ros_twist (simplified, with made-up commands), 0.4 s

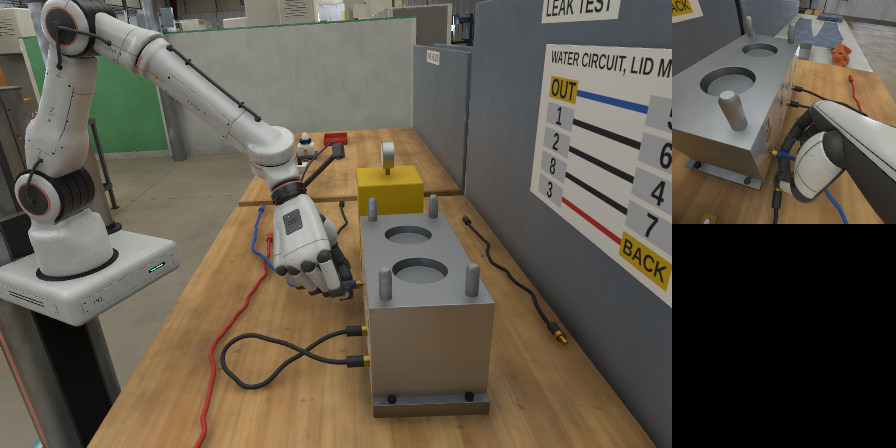R 711 102 36, 37 30 -88, 40 -90 -14, 0, tips 22 50 154, 26 78 157, 9 64 89, -14 61 80, -31 59 72. Base. Camera 1045 -530 464, -45 81 -38, 88 47 -6

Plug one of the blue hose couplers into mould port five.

twist: {linear: {x: 0.017, y: 0.012, z: 0.002}, angular: {x: 0.01, y: 0.01, z: -0.03}}
gripper: {position: 0.000}
thumb: {thumb_x: 0.000, thumb_y: 0.000, thumb_z: 0.000}
index: {index_x: 0.000, index_y: 0.000, index_z: 0.000}
middle: {middle_x: 0.000, middle_y: 0.000, middle_z: 0.000}
ring: {ring_x: 0.000, ring_y: 0.000, ring_z: 0.000}
little: {little_x: 0.000, little_y: 0.000, little_z: 0.000}
cmd_vel: {linear: {x: -0.001, y: 0.000}, angular: {z: -0.001}}
